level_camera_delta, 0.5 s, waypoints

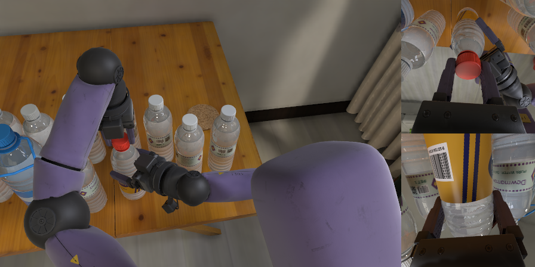R -141 597 358, -82 31 48, -50 -1 -86, 61. L -139 503 358, 0 100 0, 99 0 15, 33. Camera 1431, 3 80 60, 100 -4 0

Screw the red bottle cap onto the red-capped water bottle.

R500500500500500500490 L500501500500499500515
